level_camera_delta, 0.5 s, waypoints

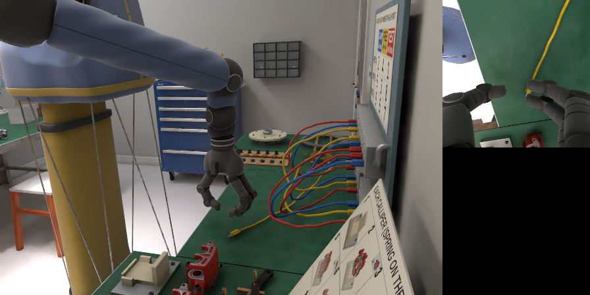R -9 442 881, 0 100 1, 84 0 -54, 34, tips 0 -29 158, 15 28 160, -15 28 160. Base. Camera 499, -1 29 96, 100 5 0

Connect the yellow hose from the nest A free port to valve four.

R528488482500500500501t500501500i500500500m500500500 B500500500
